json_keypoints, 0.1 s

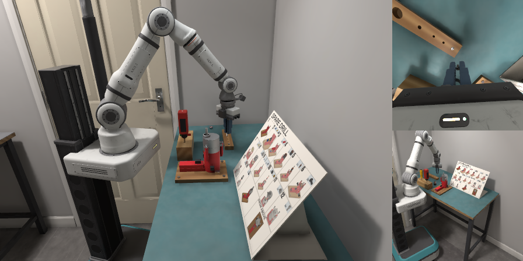R 496 247 106, 0 0 -100, 80 -60 0, 8. Camera 667 -790 564, -28 88 -39, 96 28 -5
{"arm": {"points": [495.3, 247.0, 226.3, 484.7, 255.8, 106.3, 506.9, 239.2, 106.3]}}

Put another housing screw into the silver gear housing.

{"arm": {"points": [497.8, 191.4, 256.1, 491.6, 199.2, 136.1, 505.1, 184.4, 136.1]}}
